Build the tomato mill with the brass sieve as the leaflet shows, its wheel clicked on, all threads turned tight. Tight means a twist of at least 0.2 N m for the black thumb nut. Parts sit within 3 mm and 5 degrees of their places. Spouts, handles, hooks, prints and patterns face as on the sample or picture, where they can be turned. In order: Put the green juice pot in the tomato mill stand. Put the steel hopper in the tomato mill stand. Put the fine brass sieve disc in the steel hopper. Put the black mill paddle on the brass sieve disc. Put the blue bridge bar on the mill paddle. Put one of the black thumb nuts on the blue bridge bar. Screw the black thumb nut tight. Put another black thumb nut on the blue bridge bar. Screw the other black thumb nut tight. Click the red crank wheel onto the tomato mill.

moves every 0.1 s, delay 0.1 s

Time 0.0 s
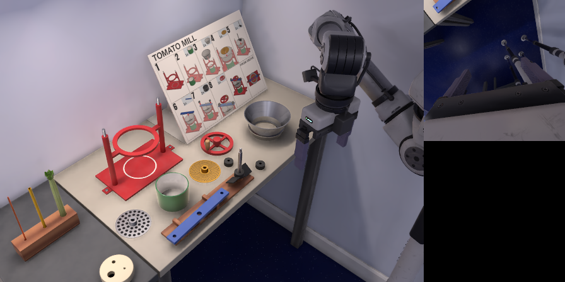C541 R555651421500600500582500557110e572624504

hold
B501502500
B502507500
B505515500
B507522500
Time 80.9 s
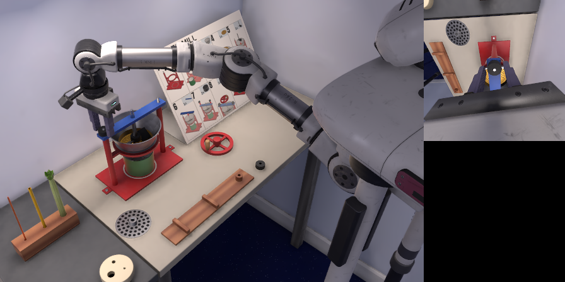C541 R425688482500600501410500543039e515640488

R500500500500443499500
R500500499500443500500
R500500500500443500500
R500500500500443500500
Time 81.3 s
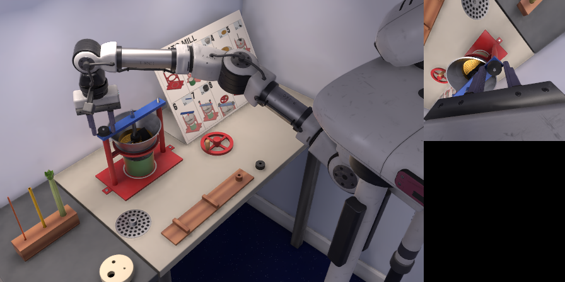C541 R425688482500600500407501462039e514642488

R500500500500443500500
R500500500500443500500
R500500500500443500500
R500500500500443500500
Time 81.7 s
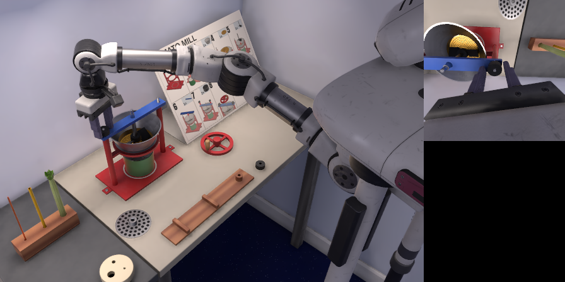C541 R425688482500600501465501406039e514644489

R500501500500443500500
R500500500500443500500
R500500500500443499500
R500500500500446499461
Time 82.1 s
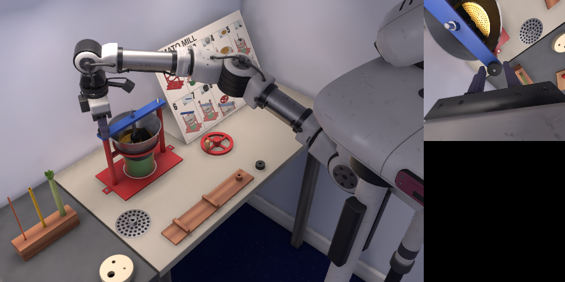C541 R425688482500600501555500416039e513645489

R500500500500464500500
R500500500500488500500
R500500500500519500500
R500500500500544500500
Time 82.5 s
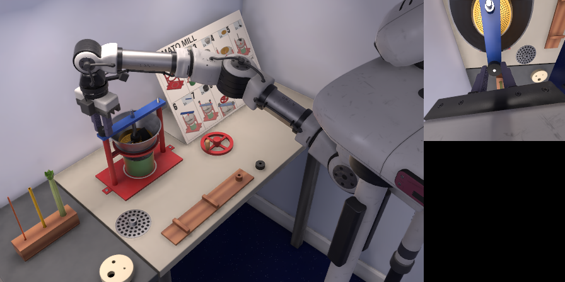C541 R425688482500600501583500444028e513646489

R501500500500556500500
R501500500500559501500
R500500500500559501500
R500500500500560500500
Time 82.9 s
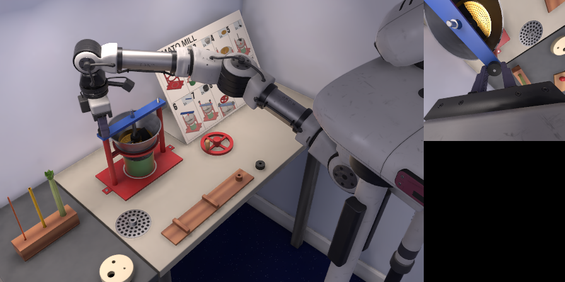C541 R425688482500600501520501402029e514644489

R500500500500559500500
R500500500500560500500
R500500500500560500500
R499500501500559500500
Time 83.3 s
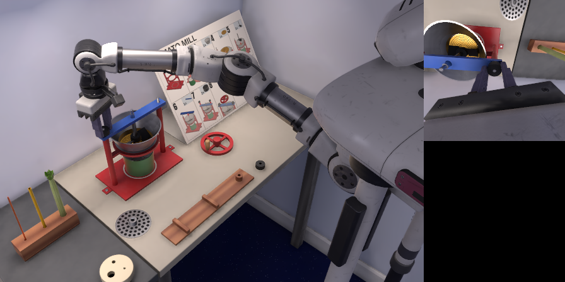C541 R425688482500600500449500414028e514643489

R500500501500560500500
R500499501500555500500
R500499501501536500500
hold
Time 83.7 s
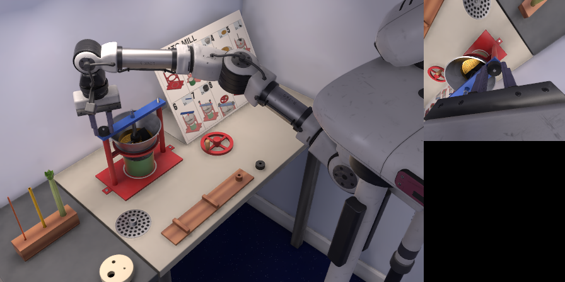C541 R424688482500600500401500483029e514642488

R501500500500504500500
hold
hold
R501499500500523500500
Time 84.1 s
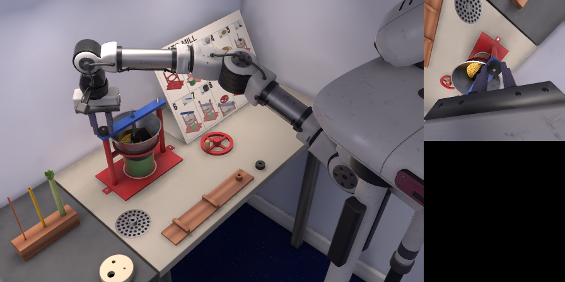C541 R425688482500600501401500490028e514642488

R501499500500543500500
R501499500500534500500
R501500500500516500500
hold
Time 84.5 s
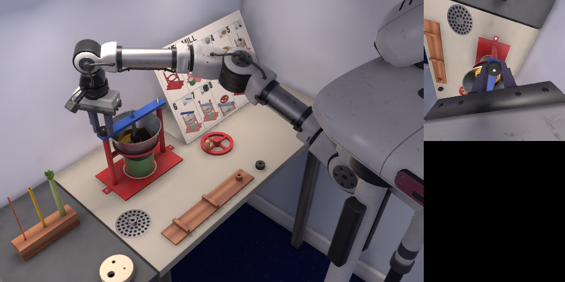C541 R425688482500600501404500527028e514641488

hold
R501500500500524500500
R501499500500543500500
R501499500500534500500
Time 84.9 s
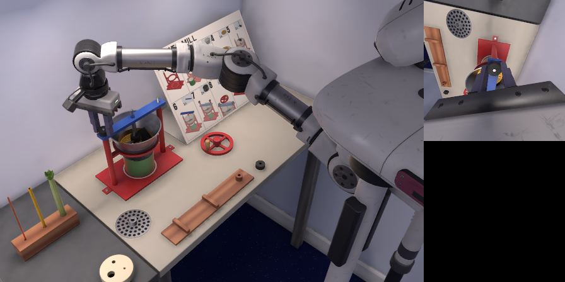C541 R425688482500600501413499549028e515640488

R500499500500515500500
hold
hold
hold
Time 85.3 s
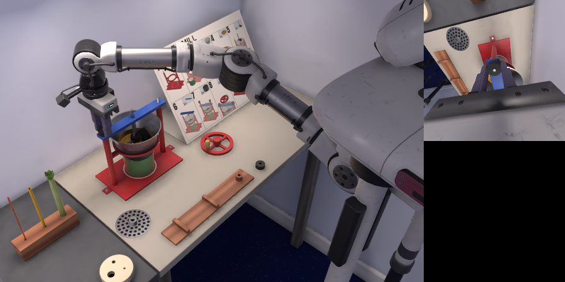C541 R425688482500600501424500565028e514640487

hold
R501499500
hold
hold
R501499500500502500513
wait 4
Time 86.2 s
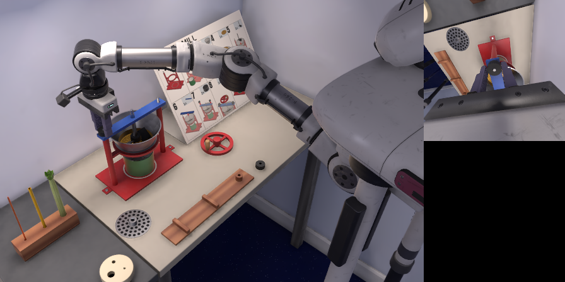C541 R425688482500600501424500565038e515640488

hold
hold
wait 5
R500501500
hold
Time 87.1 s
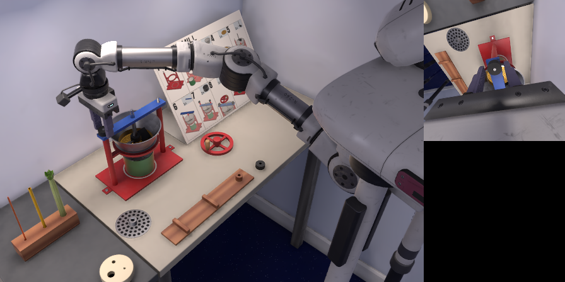C541 R425688482500600501425500566041e515639488

hold
hold
R500493500
R501487500500498500500
R510482501500490500500
